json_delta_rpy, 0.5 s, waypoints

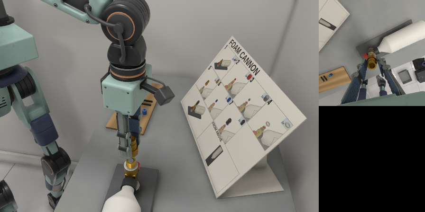R 628 103 183, 0 0 -100, 40 -92 0, 34. Camera 951 -175 620, -52 59 -61, 73 68 4

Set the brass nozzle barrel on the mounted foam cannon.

{"arm": {"position": {"x": 0.2, "y": -0.3, "z": -24.6}, "rotation": {"roll": 0.0, "pitch": 0.0, "yaw": -0.1}, "grip": 0.19}}
